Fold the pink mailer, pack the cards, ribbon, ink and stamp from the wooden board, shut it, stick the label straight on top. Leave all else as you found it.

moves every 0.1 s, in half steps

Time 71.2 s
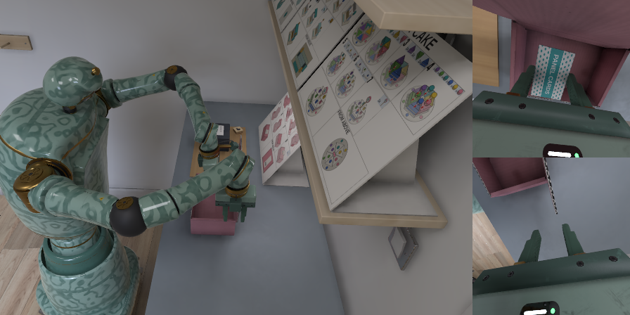C539 R511703429500600507600500500040e450659388 L497721484517598501500501400057e454651549

L498508379
L499508387
L498504432499500498500
L497500478
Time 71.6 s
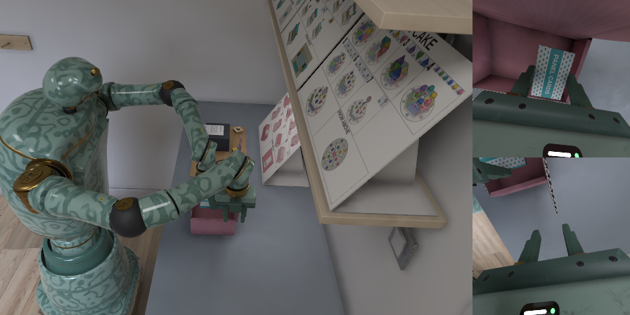C539 R511703429500600507600500500040e450659388 L496722465518598501500501400057e454655528

L500498500
hold
L500506500
L500536500
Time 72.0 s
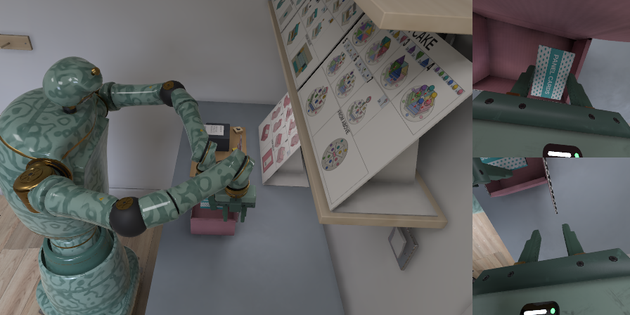C539 R511703429500600507600500500040e450659388 L497724465518598501500501400057e454656528

L499568503
L499582503
L498578501e504540492
L498560501
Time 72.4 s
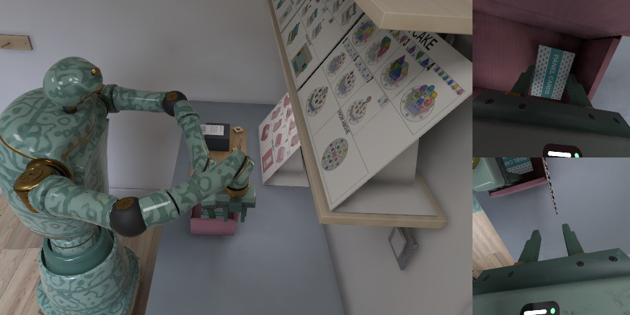C539 R511703429500600507600500500040e450659388 L497741466518598501500501400057e456665527

L498540501
L498526501
L497516499
L499506498
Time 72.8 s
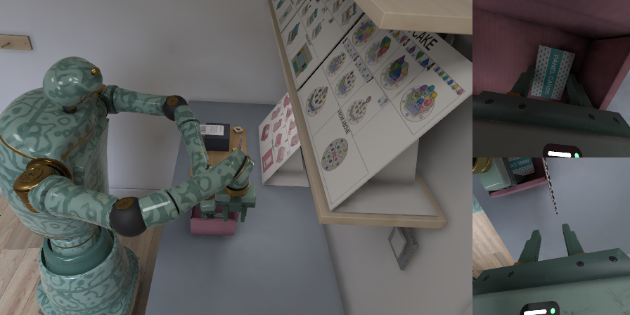C539 R511703429500600507600500500040e450659388 L497747466518598501500501400057e456669526

L500500500500500500514
L498498501500500500509
hold
hold
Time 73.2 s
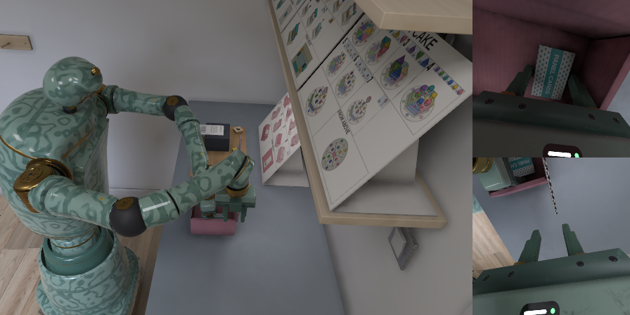C539 R511703429500600507600500500040e450659388 L497747466518598501500500400066e456669526

hold
L500500500
hold
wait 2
L498444501
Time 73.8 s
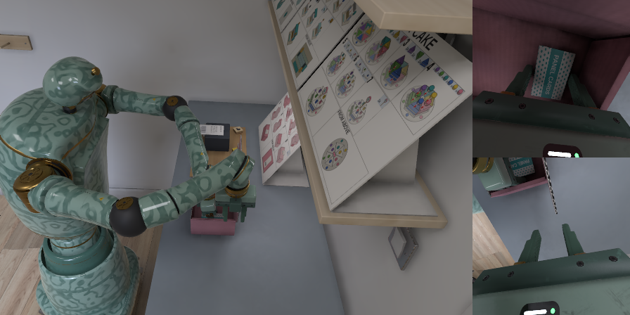C539 R511703429500600507600500500040e450659388 L497747465518598501500501400066e456669526

L499392503
L497376517
L497390538
L497430574e494444574
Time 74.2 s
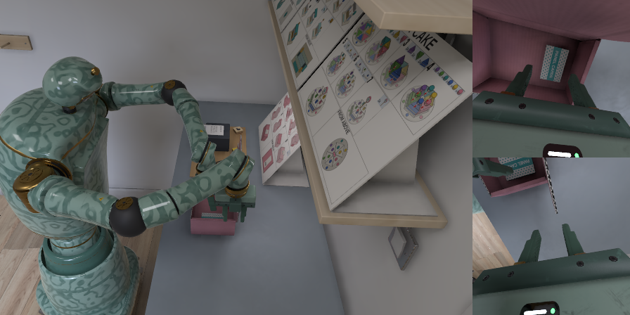C539 R511703429500600507600500500040e450659388 L496723469518598500500500400066e455655533

L496468609
L495488626
L495496629501500502490
L493500627
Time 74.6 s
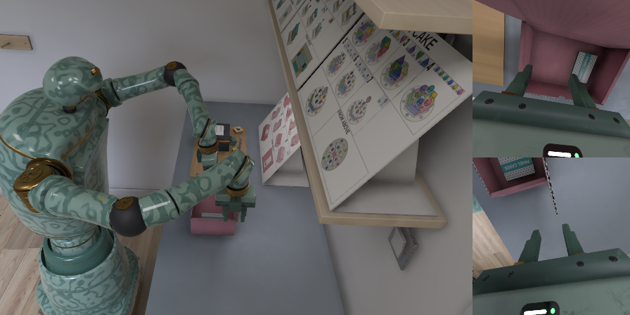C539 R511703429500600507600500500040e450659388 L496719491518598500500500400066e452650557

L493500627
L495498629
L493498627
L493500627
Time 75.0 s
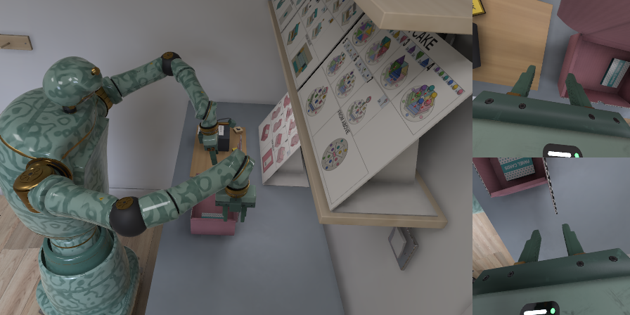C539 R511703429500600507600500500040e450659388 L494719522518598500500500400056e444651580

L495500626500498500500
L495500629
L493500627
L495498626e439514560
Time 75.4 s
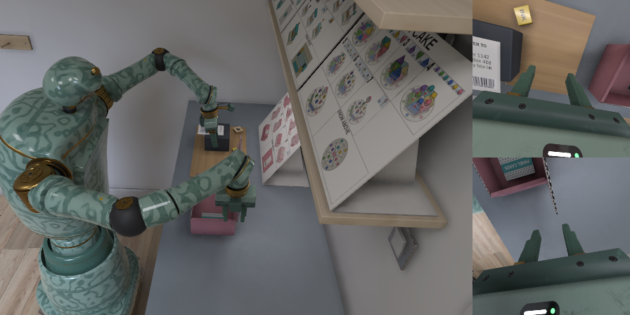C539 R511703429500600507600500500040e450659388 L493719550518598500501500400056e430656599

L495498626
L495498626
L495500626
L495500626
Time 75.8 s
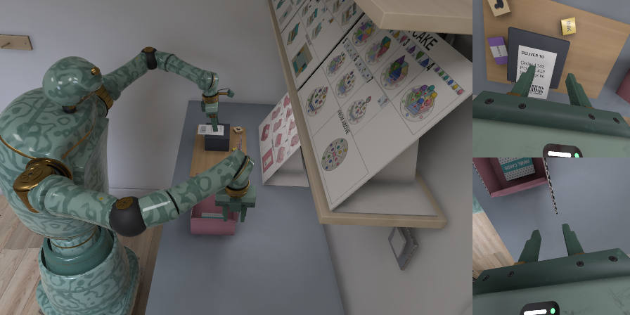C539 R511703429500600507600500500040e450659388 L491719578518598500501500400056e417661609

L495500626502498499500
L495498626
L496498616
L497500572
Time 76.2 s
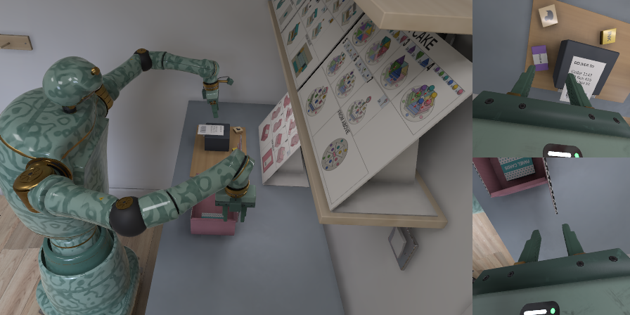C539 R511703429500600507600500500040e450659388 L490719605518598500501500400056e409665614

hold
L498498501
hold
L500500500501496502495
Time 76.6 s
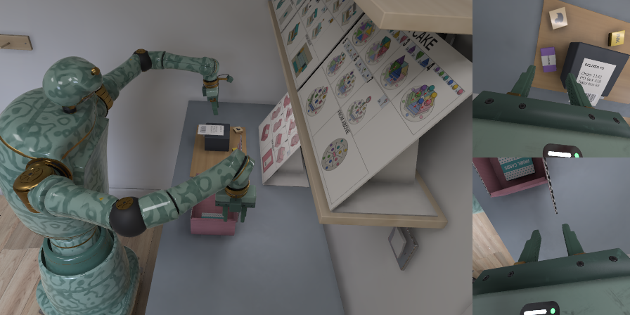C539 R511703429500600507600500500040e450659388 L490719608518598501501500400056e408665614

L507510503500482507500e522490490
L513520506499468513500e540486481
L517524508497460514500
L516530509497460514500
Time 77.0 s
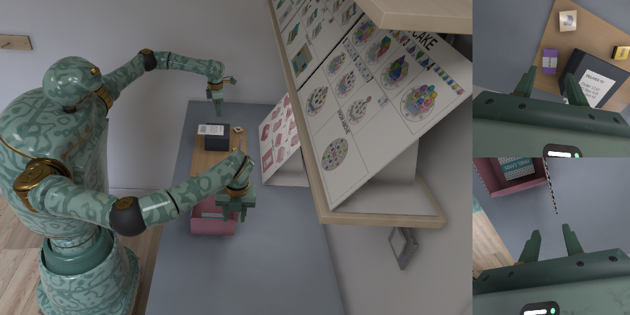C539 R511703429500600507600500500040e450659388 L492723609509600502523500403051e415663611

L511546505498476508500
L506562501
L503570501
L502566503
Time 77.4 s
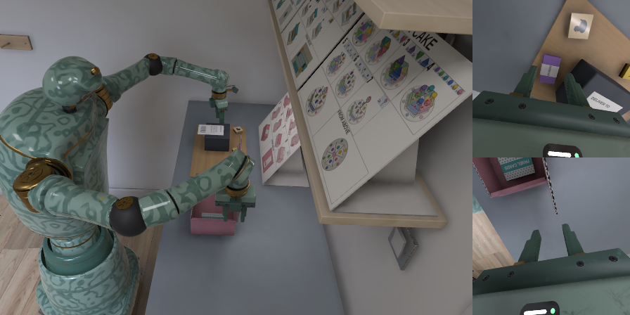C539 R511703429500600507600500500040e450659388 L494734610505600502533500406051e420667608

L501552502500500500500
L500536500
L500522500
L500512500501500497483
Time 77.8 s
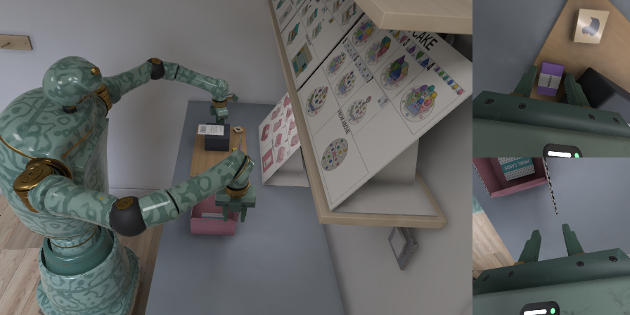C539 R511703429500600507600500500040e450659388 L495745610505600502533501406051e422671607

L500506500
L499500498500500500500
hold
hold
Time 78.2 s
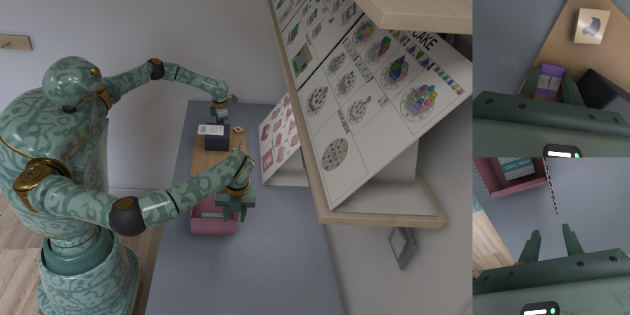C539 R511703429500600507600500500040e450659388 L495746610505600502533500406039e422672607

L498500501
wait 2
L497450499
L494400499e486454507
L491380494e484450506
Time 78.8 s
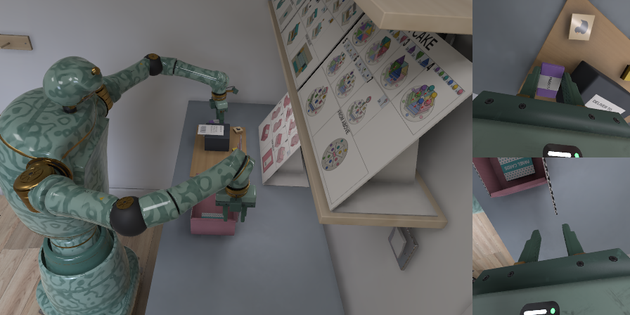C539 R511703429500600507600500500040e450659388 L494732610506600502533500406039e420667608

L492388484
L496424447501504502500
L499462409501508502500
L499484387500512500500
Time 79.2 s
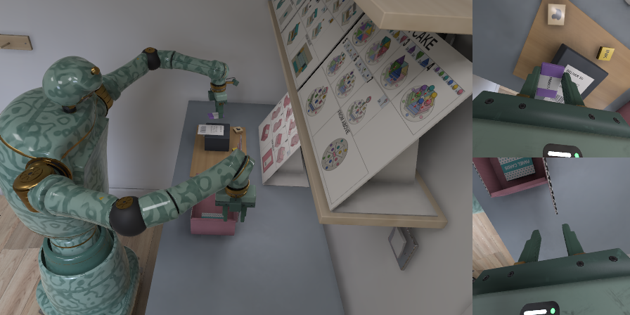C539 R511703429500600507600500500040e450659388 L494718596506600503529501404039e419660608

L500494382498512501500
L500498382498512501500e534480472
L499500380498512501500e538480467
L500500382499512498500e540484463
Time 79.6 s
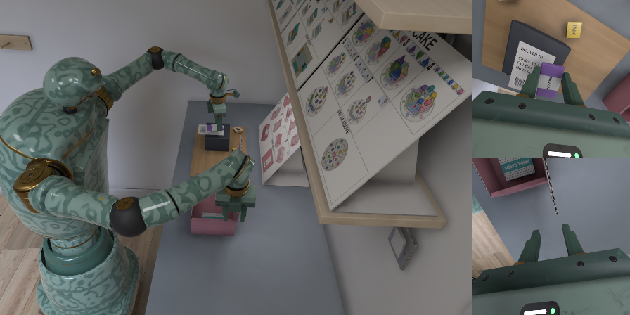C539 R511703429500600507600500500040e450659388 L494718573506600502521501402039e426656602

L502500384499512498500e543484457
L500500385499512498500e546482450
L499500383499512498500
L500502382498514501500
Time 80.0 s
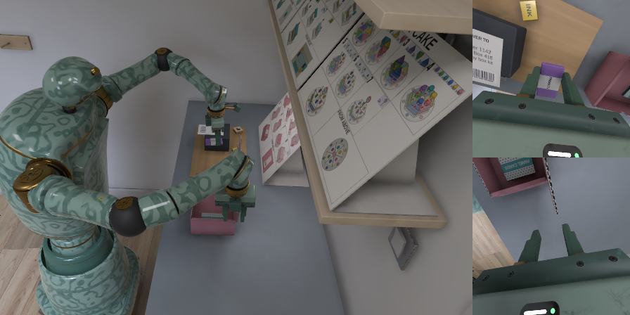C539 R511703429500600507600500500040e450659388 L495719544507600502511501401039e436653591

L502500384498512501500
L500500385499512498500
L499498383499512498500
L502500384499508498500
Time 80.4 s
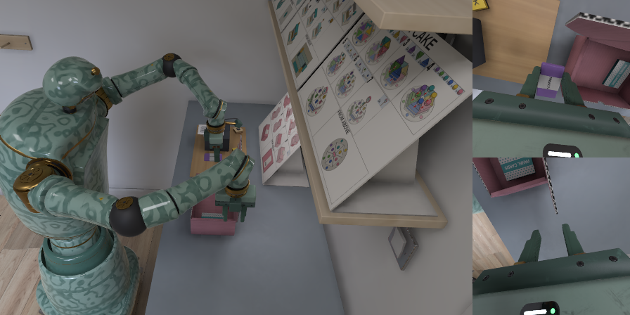C539 R511703429500600507600500500040e450659388 L496719518507600501502501400039e446651575

L507504385499506498500
L523512391
L534520403
L525514440
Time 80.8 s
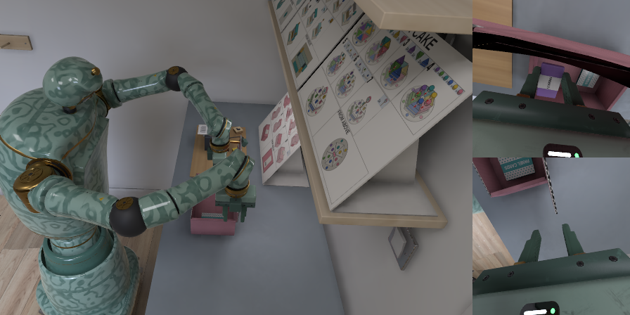C539 R511703429500600507600500500040e450659388 L501722495506600501500501400039e454654554

hold
hold
hold
hold
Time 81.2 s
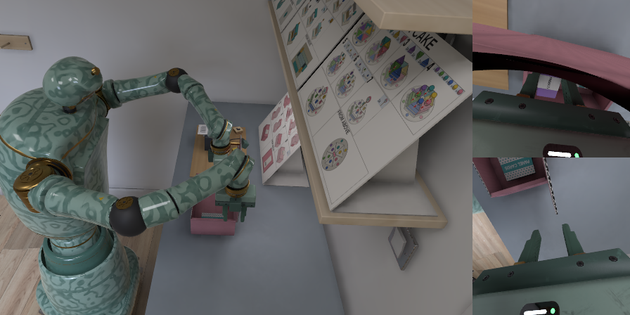C539 R511703429500600507600500500040e450659388 L502722495508600500500500400039e455655551

hold
L500534500
L500572500
L500586500
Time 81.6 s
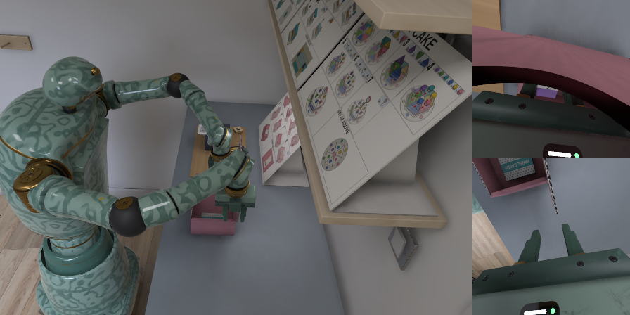C539 R511703429500600507600500500040e450659388 L502733495507600501500501400039e456660551

L500578500
L498560501e504532495
L498542501e501518494
L497524499
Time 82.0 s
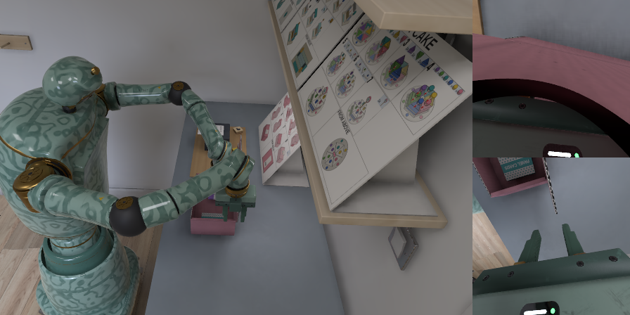C539 R511703429500600507600500500040e450659388 L502745495507600501500501400039e457667550

L497516499
L500506500
L500500500500500500515
L500498500500500500509
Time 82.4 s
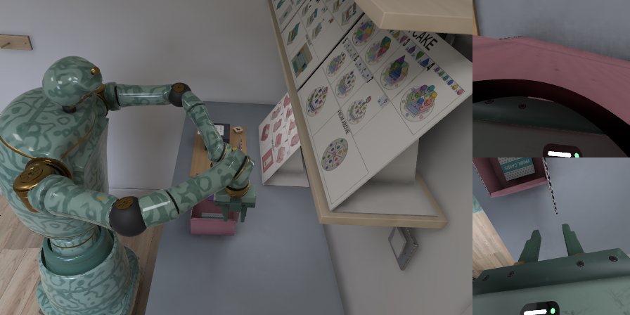C539 R511703429500600507600500500040e450659388 L502747495507600501500501400054e457668549

hold
hold
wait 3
L498450501
L499400503
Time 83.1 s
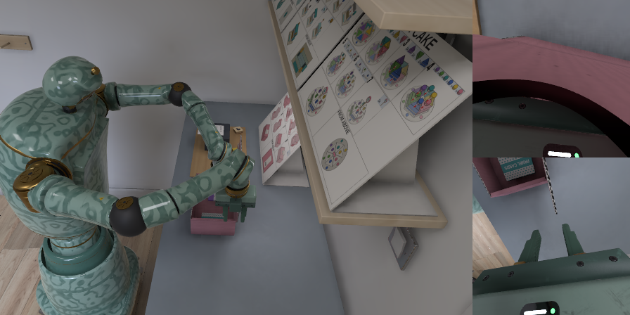C539 R511703429500600507600500500040e450659388 L502746495507600501500501400048e457666550

L497384509
L494392523500498500508
L490426560501492502500
L486460594499486503500
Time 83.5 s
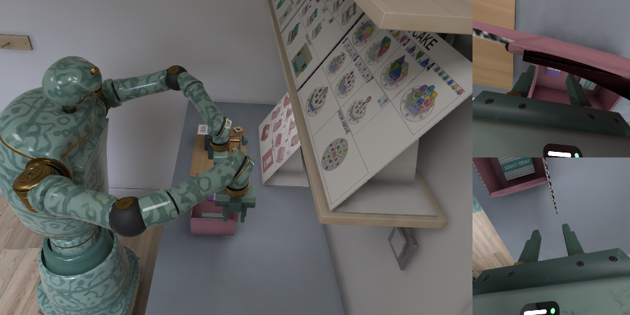C539 R511703429500600507600500500040e450659388 L501721501508600501503501400056e453653557

L482484610499482503500
L481494616501480502500
L485498618501480502500e460492584
L493500615501480504500e461500574
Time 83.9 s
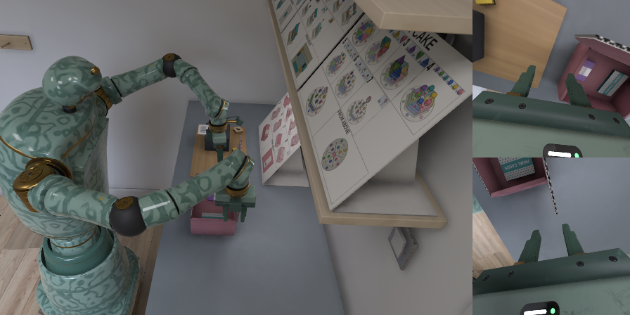C539 R511703429500600507600500500040e450659388 L498719526507600501517500401056e445651577

L514498611501480504500e471506553
L538498607499482503500
L553498601501482502500
L560500597501480502500
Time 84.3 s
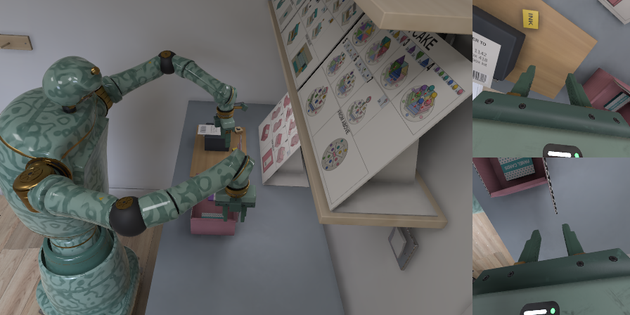C539 R511703429500600507600500500040e450659388 L504719550504600501531500405056e441654586

L564498596500480500500
L560498590500482500500
L537498555
L512498518
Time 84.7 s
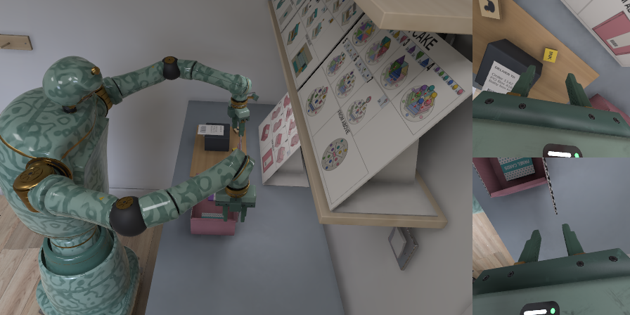C539 R511703429500600507600500500040e450659388 L516719568503600501542500409056e444658583

hold
hold
L500500500502498499500
hold
